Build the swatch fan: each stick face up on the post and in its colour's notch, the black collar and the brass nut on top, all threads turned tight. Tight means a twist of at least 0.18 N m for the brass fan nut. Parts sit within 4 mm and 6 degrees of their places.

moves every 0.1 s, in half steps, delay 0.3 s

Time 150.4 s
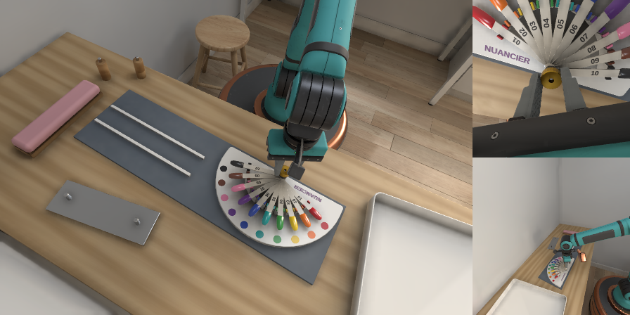C556 R538647339500600500400500499026

R500498502500500500509
hold
hold
R500496502500494500500
R500496502500454500500
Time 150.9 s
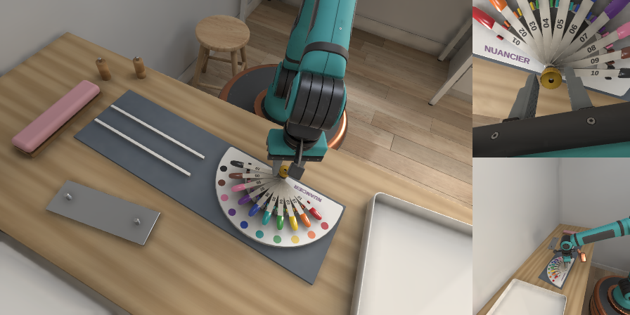C556 R538647339500600500400500499035

R500498502500410500500
R500498502500372500500
R502498502500356500500
R502498501500358500500
R502498501500370500500
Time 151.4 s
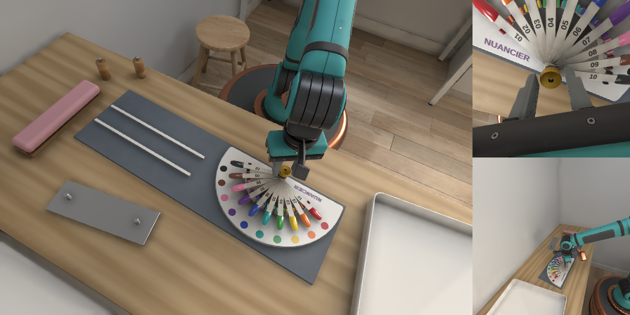C556 R537647339500600500402500482035

R501498501500398500500
R500498503500428500478
R501498502500460500500
hold
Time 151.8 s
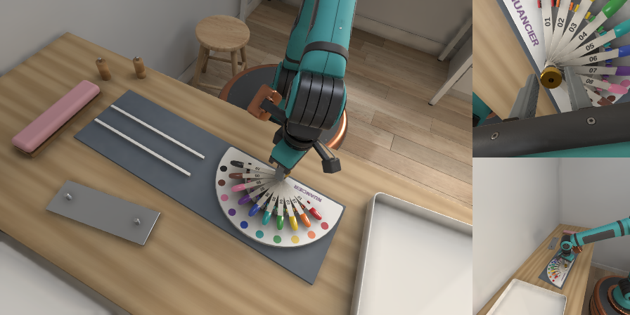C556 R538647339500600500441500419035

hold
R501498502498506501500
R501498502498546501500
R501498502498590501500
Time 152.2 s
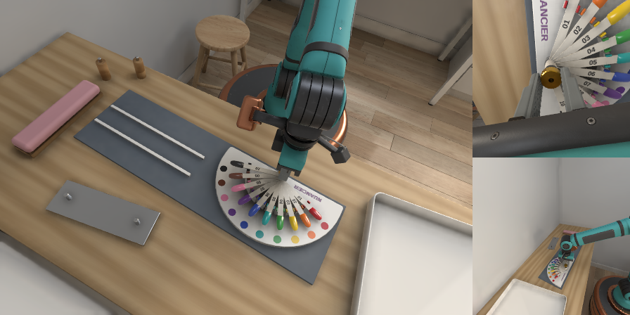C556 R538647339500600501469500405026

R501498502500628500500
R501498502500640500500
R500498503502624499500
R500498503500600500500
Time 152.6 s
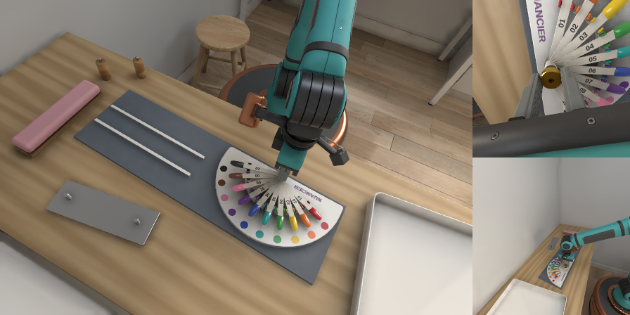C556 R538647339499600500453499411027

R501498503501574498500
R500498500498552499500
R500498500500534500500
R500498502500522500500
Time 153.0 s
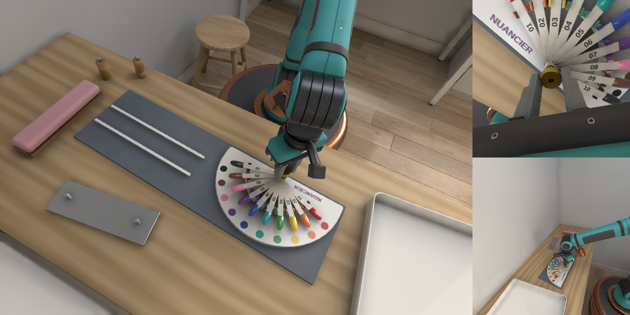C556 R538647339499600500408500461027

R500498502500512500500
hold
hold
hold
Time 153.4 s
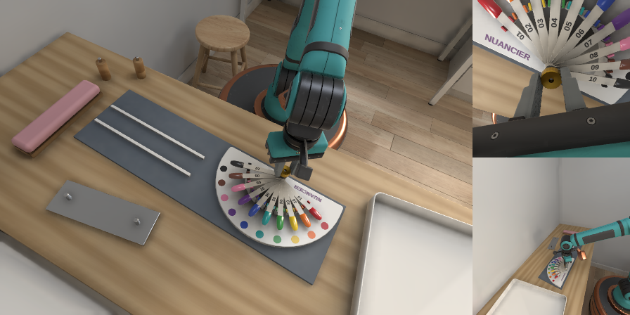C556 R538647339500600500401500484026

R500496502500510500500
R500496502500516500500
R500496502500516500500
hold
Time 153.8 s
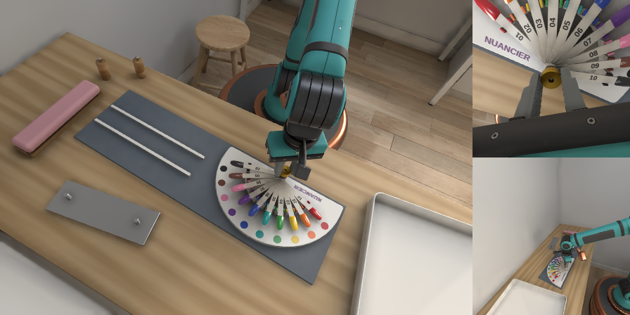C556 R538647339500600500401500486026

hold
hold
hold
R500498500500502500519
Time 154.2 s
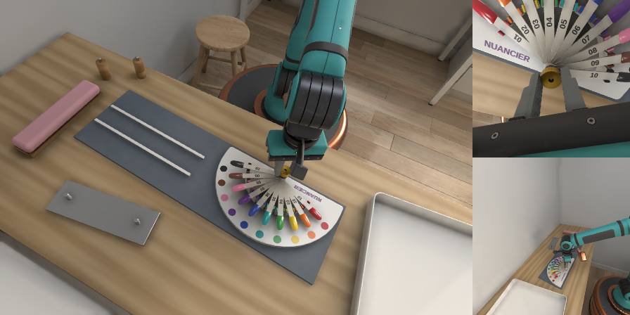C556 R538647339500600500400500493026

hold
hold
hold
R500486502
R502464502
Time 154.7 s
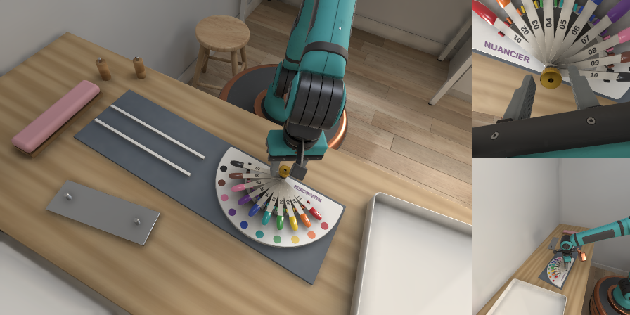C556 R537647339500600500400500493045

R502432502
R502402502
R500388502
R500394502
R500418502
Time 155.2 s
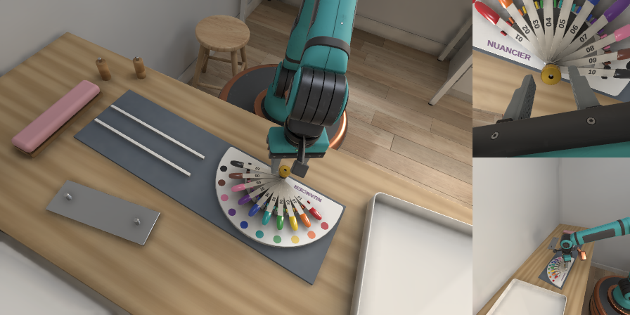C556 R537645339500600501400500494045

R500450502
hold
hold
hold
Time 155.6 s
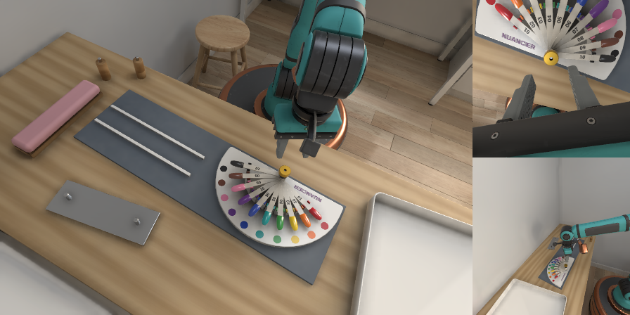C556 R538629339500600500400500494045

hold
hold
hold
hold
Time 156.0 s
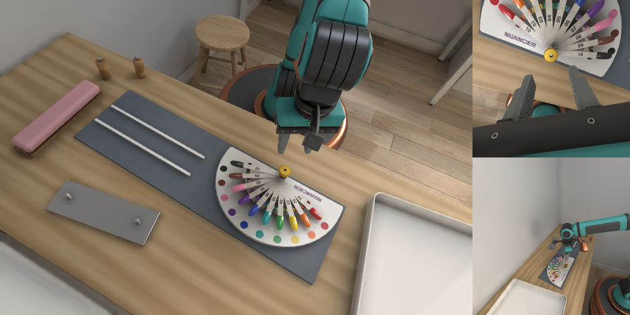C556 R537624339500600501400500494045

hold
hold
hold
hold
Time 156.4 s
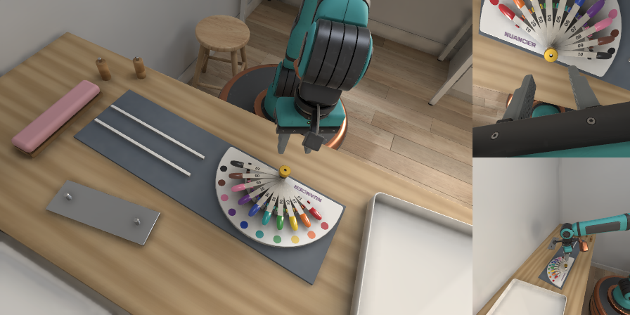C556 R537624339500600501400500494045

hold
hold
hold
hold
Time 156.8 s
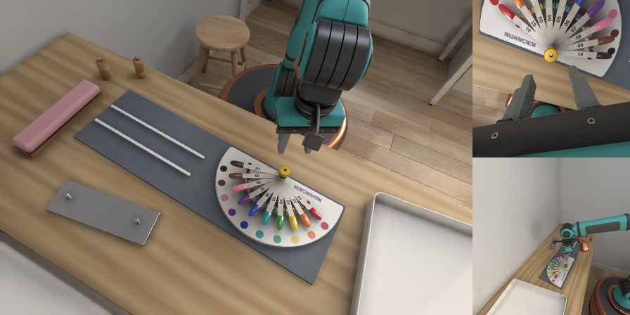C556 R537624339500600501400500494045

done
